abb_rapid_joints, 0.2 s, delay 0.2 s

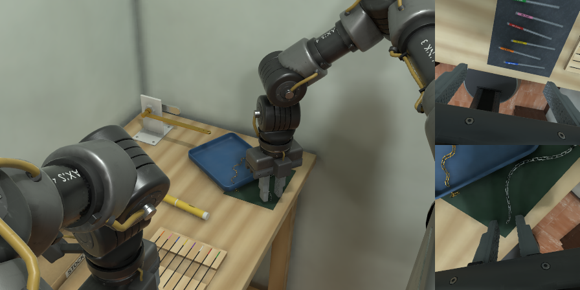R joints -61 119 24 103 -48 6 165, 426 -527 23, 0 0 -100, -64 -77 0, 25. L joints 117 -10 -117 96 -55 23 -163, 455 -47 154, 0 0 -100, 0 -100 0, 110. Torso joints 703. Camera 162 268 760, 36 -72 -59, -90 -45 0
T_ROB_R: MoveAbsJ [-60.7,119.1,23.9,102.6,-48.4,5.6,165.2], vmax, fine, tool0;
T_ROB_R: g_MoveTo 24.6;
T_ROB_L: MoveAbsJ [117.0,-9.9,-117.3,96.4,-55.3,23.0,-163.1], vmax, fine, tool0;
T_ROB_L: g_MoveTo 110.0;
Set_torso [703.2];

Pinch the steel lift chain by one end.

T_ROB_R: MoveAbsJ [-61.9,119.3,24.0,102.2,-47.4,5.1,165.2], vmax, fine, tool0;
